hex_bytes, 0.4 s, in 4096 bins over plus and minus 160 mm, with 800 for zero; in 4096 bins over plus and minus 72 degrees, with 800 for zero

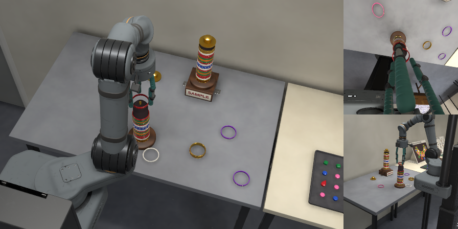R -72 1150 901, 0 100 0, 77 0 63, 58. Base. Camera 1388, 2 81 59, 100 -3 0

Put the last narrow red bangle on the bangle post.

80880BA35800800800973800800800
